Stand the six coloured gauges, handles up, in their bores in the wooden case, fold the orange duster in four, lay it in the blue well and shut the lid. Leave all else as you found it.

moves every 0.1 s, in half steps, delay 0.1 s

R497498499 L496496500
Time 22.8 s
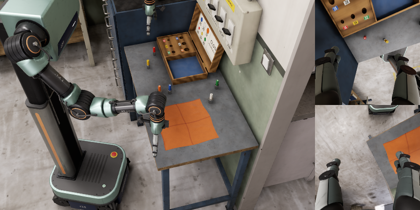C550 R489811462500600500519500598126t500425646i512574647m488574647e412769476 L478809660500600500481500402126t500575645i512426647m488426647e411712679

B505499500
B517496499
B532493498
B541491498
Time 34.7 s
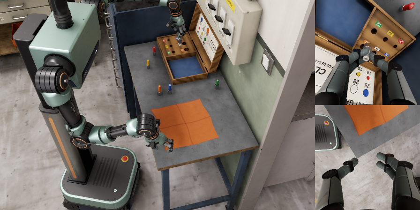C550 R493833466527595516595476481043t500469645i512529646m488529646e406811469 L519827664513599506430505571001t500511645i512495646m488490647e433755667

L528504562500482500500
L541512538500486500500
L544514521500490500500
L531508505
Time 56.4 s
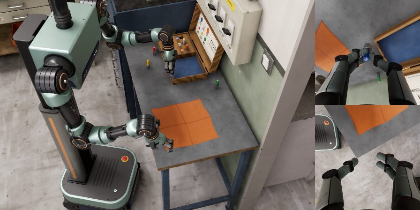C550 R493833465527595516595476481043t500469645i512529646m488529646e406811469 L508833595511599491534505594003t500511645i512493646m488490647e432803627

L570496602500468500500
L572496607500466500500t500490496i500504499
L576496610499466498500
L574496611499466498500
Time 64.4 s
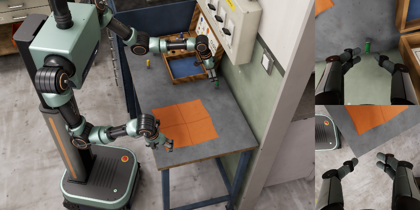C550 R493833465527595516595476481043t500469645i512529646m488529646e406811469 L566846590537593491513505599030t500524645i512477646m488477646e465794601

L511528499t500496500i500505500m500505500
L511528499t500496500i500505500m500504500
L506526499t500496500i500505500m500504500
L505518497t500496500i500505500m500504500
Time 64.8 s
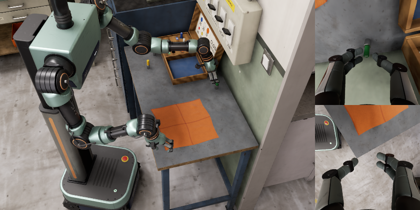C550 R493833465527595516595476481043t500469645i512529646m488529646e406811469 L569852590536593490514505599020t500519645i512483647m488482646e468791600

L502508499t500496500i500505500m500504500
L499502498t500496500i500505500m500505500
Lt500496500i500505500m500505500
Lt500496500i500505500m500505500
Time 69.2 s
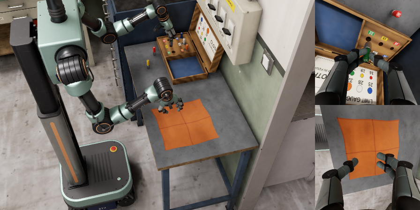C550 R505833522518595526594476523043t500469645i512529646m488529646e425811489 L507829657525596510446505584004t500511645i512492646m488489646e419798631

hold
L507484501
L520472504
L537478508
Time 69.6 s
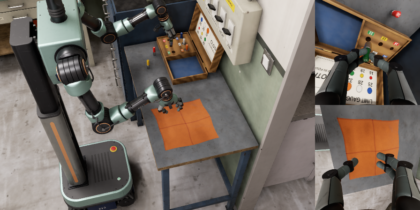C550 R505833522518595526594476523043t500469645i512529646m488529646e424811489 L507829658525596510446505584004t500511645i512492646m488489646e419797631

L555494513
L573504518
L586504520
L582506518
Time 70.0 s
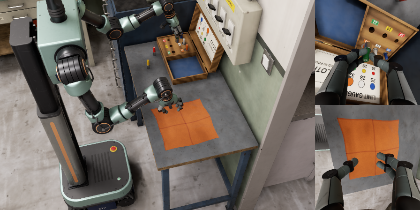C550 R505833522518595526594476523043t500469645i512529646m488529646e424811489 L518827661525596510446505584004t500511645i512492646m488489646e430790631

L565506515
L553508512
L528508507
L486508498
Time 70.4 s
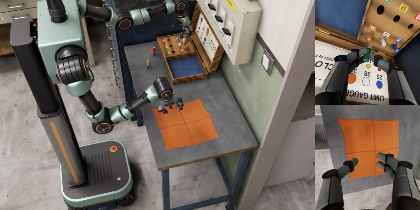C550 R505833522518595526594476523043t500469645i512529646m488529646e424811489 L533829664525596510446505584004t500511645i512492646m488489646e443774631

L451508491
L429508488
L413508482
L408516480
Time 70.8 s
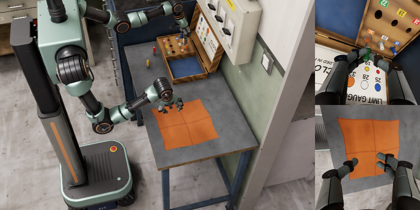C550 R505833522517595526594476523043t500469645i512529646m488529646e424811489 L527831663525596511446505584004t500511645i512492646m488489646e437783631

L421526483
L446536489
L471544494
L490538498
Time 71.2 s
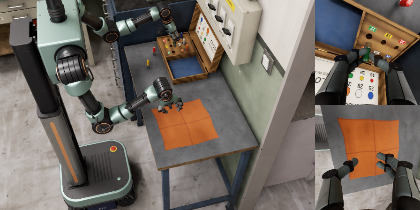C550 R505833522518595526594476523043t500469645i512529646m488529646e424811489 L511837660526596511446505584004t500511645i512492646m488489646e421796630

L496522497
hold
L497496499
hold
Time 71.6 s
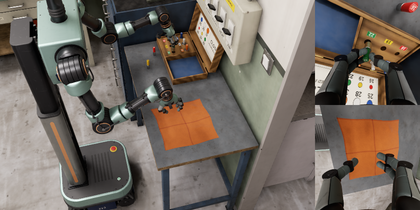C550 R505833522518595526594476523043t500469645i512529646m488529646e425811489 L510842659525596510446505584004t500511645i512492646m488489646e420798630

hold
L500506500495498498500
L503514501490498498500
L501514502492500497500
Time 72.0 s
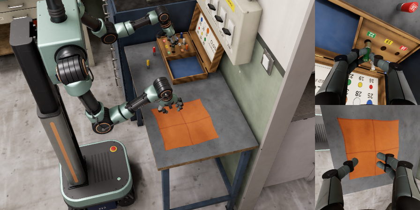C550 R505833522518595526594476523043t500469645i512529646m488529646e424811489 L510843660526596509446506584004t500511645i512492646m488489646e420797630

L498508501
L496506497
L498508496
L498514496
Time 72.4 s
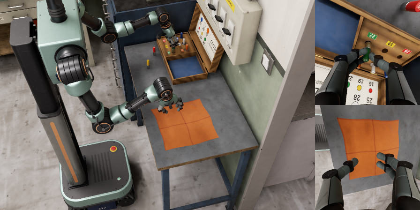C550 R505833522518595526594476523043t500469645i512529646m488529646e424811489 L510846660527596506446510584004t500511645i512492646m488489646e419797631

L497520499
L497522499m500509496
L497522499
L497516499
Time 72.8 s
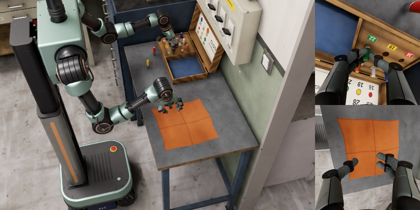C550 R505833522518595526594476523043t500469645i512529646m488529646e424811489 L510850660527596506446510584004t500511645i512492646m488489646e419798631

L497508499
L500500500
hold
hold
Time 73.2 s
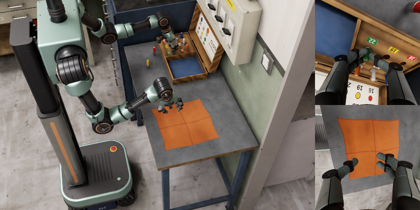C550 R505833522518595526594476523043t500469645i512529646m488529646e424811489 L510852660527596506446510584003t500511645i512492646m488490646e419798630

L497500499t500494497i500505498m500506497
Lt500498499i500502499m500502499
Lt500501500i500499500m500499500
Lt500502500i500498500m500498500
L497498499t500503500i500496500m500497500
L497492499t500504500i500495500m500496500
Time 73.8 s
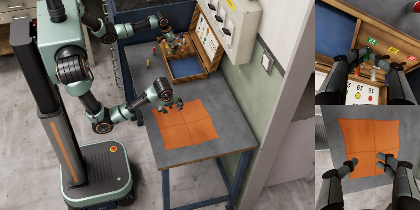C550 R505833522518595526594476523043t500469645i512529646m488529646e424811489 L510853660527596506446510584007t500513645i512491646m488487646e419798630

L494476496t500510500i500485500m500489500
L490458494i500488500
L485448487501504502500m500494500
L485452483501506502500i500497500
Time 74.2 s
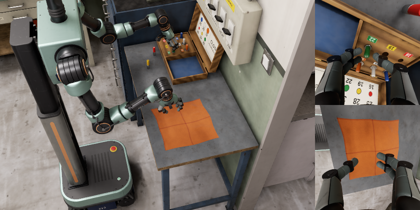C550 R505833522518595526594476523043t500469645i512529646m488529646e425811489 L509847659527596506446510584027t500522645i512478646m488478646e418798631

L507468483499508503500t500501501
L537482489500512504500
L561492492499516507500
L564496491499518507500
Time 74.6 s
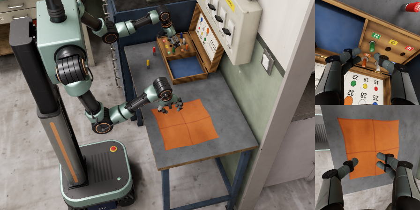C550 R505833522518595526594476523043t500469645i512529646m488529646e424811489 L513842656525597504452508588030t500524646i512477646m488477646e421797630

L531496481501518506500
L484496472501518506500
L437498466500514504500
L410496466501510502500
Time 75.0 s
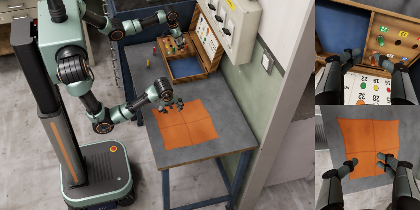C550 R505833522517595526594476523043t500469645i512529646m488529646e424811489 L517842652520598501464507593030t500524646i512477646m488477646e430791628

L392498466502510504500
L386500462500510504500
L385500461498510505500
L382500460498510505500
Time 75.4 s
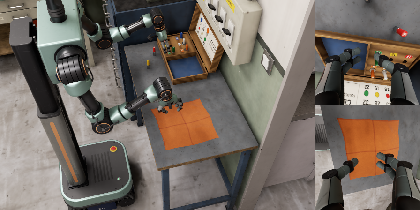C550 R505833522518595526594476523043t500469645i512529646m488529646e424811489 L495841644518598500470505595030t500524646i512477646m488477646e413803625

L392504461500508504500
L406512463500508504500
L432520471499506503500
L451524477499506503500
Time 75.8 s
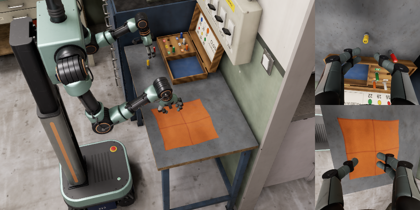C550 R505833522518595526594476523043t500469645i512529646m488529646e425811489 L475843636516599499476505597030t500524646i512477646m488477646e393809623

L476518487
hold
L497500499
hold
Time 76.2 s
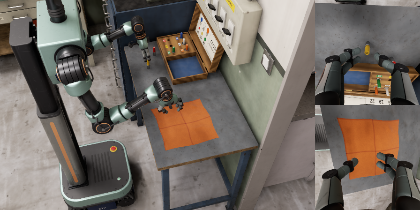C550 R505833522518595526594476523043t500469645i512529646m488529646e425811489 L470846634515599499478505597030t500524646i512477646m488477646e387811621

L497498499t500495500i500503501m500503501
L500508500t500494500i500504501m500504501
L503520501t500494500i500504500m500505500
L505528502t500494500i500506500m500506500
L505528502t500494500i500506500m500506500
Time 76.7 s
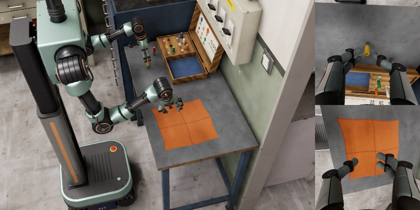C550 R505833522518595526594476523043t500469645i512529646m488529646e425811489 L471848634515599498478505597021t500518646i512480647m488480647e386811621

L503524501t500494500i500505500m500506500
L500520500t500494500i500506500m500506500
Lt500494500i500506500m500506500
L499502498t500499500i500506500m500503500
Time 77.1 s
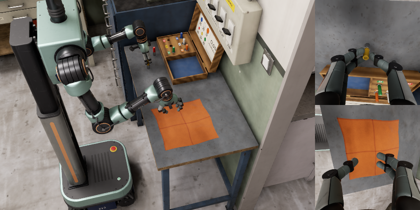C550 R505833522518595526594476523043t500469645i512529646m488529646e425811489 L472854635514599498478505597008t500511646i512486647m488487647e386811620

Lt500497499i500502499m500503499
Lt500493496i500504497m500506497
Lt500488494i500506496m500508496
Lt500488494i500508497m500509496
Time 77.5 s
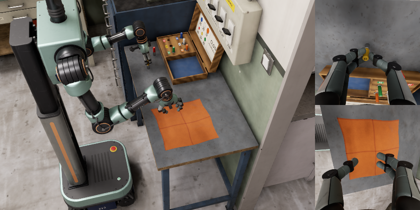C550 R505833522518595526594476523043t500469645i512529646m488529646e425811489 L472854634515599499478505597004t500510646i512489646m488489647e387811619

Lt500489495
hold
hold
hold
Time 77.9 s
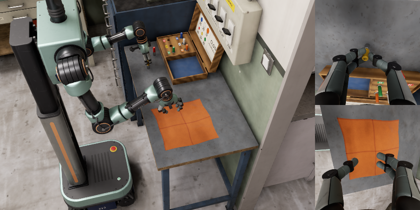C550 R505833522518595526594476523043t500469645i512529646m488529646e425811489 L472854634515599498478505597003t500509645i512489646m488489647e386811619

L498496501
L498488501
L502466504500498500500
L506440508
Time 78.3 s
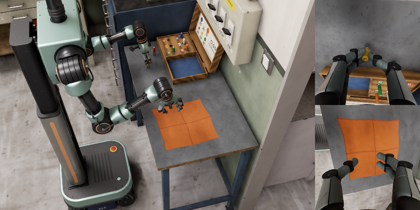C550 R505833522518595526594476523043t500469645i512529646m488529646e425811489 L472853635514599498477505597003t500509645i512489647m488489647e386811620

L514420515500496500500
L527410523500494500500
L544422532500490500500
L562444536500488500500
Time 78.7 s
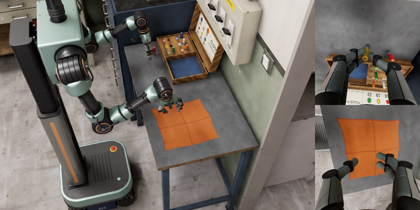C550 R505833522518595526594476523043t500469645i512529646m488529646e425811489 L476837639515599499474505596003t500509645i512489647m488489647e393809625

L582470540498484501500
L598488546500482500500
L610496551502480499500
L614498551502480499500
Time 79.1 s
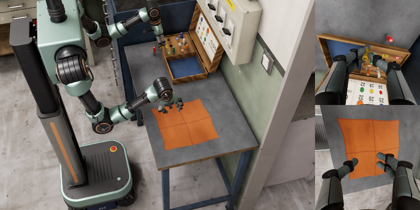C550 R505833522518595526594476523043t500469645i512529646m488529646e425811489 L494832648514599500463505593003t500509645i512489647m488489647e410802630

L609496549501480497500
L598496546501480497500
L566498544501476497500
L535496545501470497500
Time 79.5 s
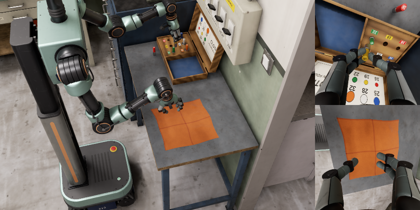C550 R505833522518595526594476523043t500469645i512529646m488529646e424811489 L515832659514599502450505586003t500509645i512489647m488489647e431789631

L485498543502464499500
L446500535502464499500
L430514534502466499500
L438530537499468498500
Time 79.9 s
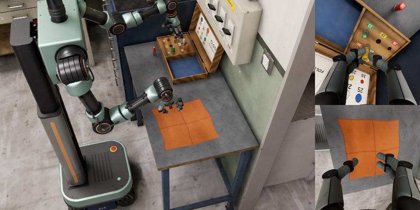C550 R505833522517595526594476523043t500469645i512529646m488529646e424811489 L511832667513599506431505572003t500509645i512489647m488489647e431786635

L466542535500476500500
L493546528500484500500
L507532514
hold
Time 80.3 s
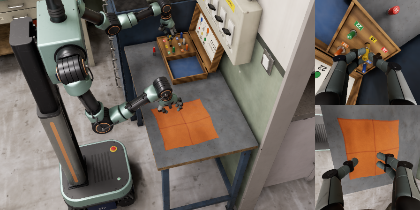C550 R505833522518595526594476523043t500469645i512529646m488529646e424811489 L506841674512599508420505560003t500509645i512489647m488489647e425790639

hold
L495496498
hold
hold
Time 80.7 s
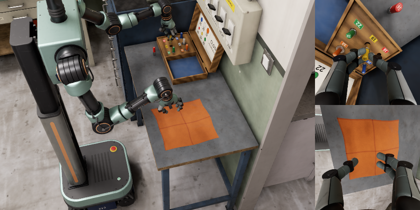C550 R505833522518595526594476523043t500469645i512529646m488529646e424811489 L506842674513599508420505560003t500509645i512489647m488489647e425789639

L500504500497500499500
L501510502494500496500
L499510503
L498506501
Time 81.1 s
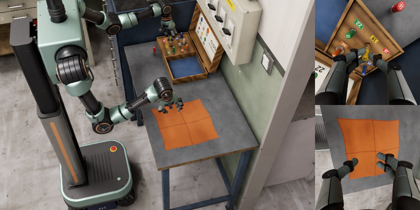C550 R505833522517595526594476523043t500469645i512529646m488529646e424811489 L506844674514599505420508560003t500509645i512489647m488489647e425789639

L499506498
L498508496
L499514498
L497522499
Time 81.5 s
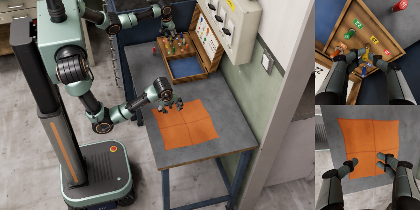C550 R505833522518595526594476523043t500469645i512529646m488529646e424811489 L506846674514599505420508560003t500509645i512489647m488489647e425789639

L497522499
L497520499
L497514499
L497510499
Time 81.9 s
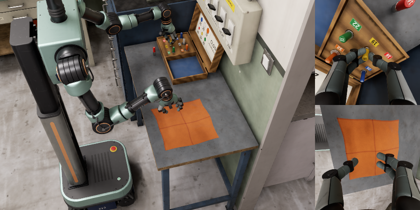C550 R505833522518595526594476523043t500469645i512529646m488529646e424811489 L506851674514599505420508560003t500509645i512489647m488489647e425789639

hold
hold
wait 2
Lt500490496i500508496
hold
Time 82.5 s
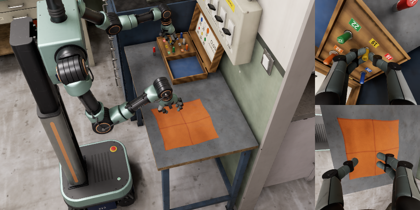C550 R505833522518595526594476523043t500469645i512529646m488529646e424811489 L506852675514599505420508560003t500509645i512489647m488489647e425789639

L496498497
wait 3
L497500499t500495498i500504499m500505498
Lt500501500i500500501m500501500
Lt500502500i500498500m500499500
